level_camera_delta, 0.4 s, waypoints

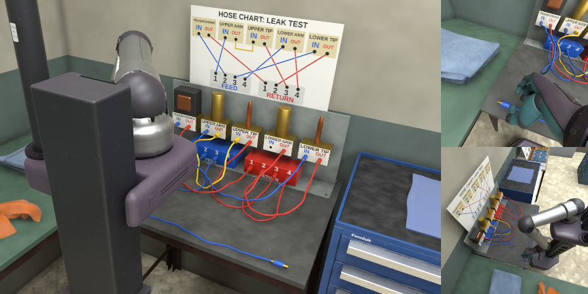R -340 759 1072, -39 90 18, 44 1 90, 14, tips 17 26 106, 17 68 108, 7 43 74, -10 41 66, -21 39 60. Base. Camera 802, 2 47 88, 100 -5 0

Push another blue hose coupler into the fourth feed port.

R489547500502500501501t500500500i500500500m500501500r500500500l500500500 B500500500
